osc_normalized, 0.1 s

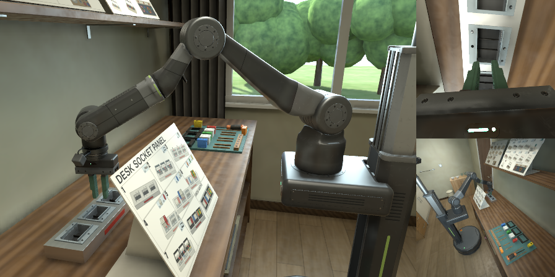R 695 237 94, 1 0 -100, 99 15 1, 20. Base. Camera 213 969 541, 20 -93 -32, -98 -21 0

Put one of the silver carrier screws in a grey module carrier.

[-0.015, -0.189, 0.009, 0.005, -0.001, 0.062, 0.64, 0.000, 0.000, 0.000]
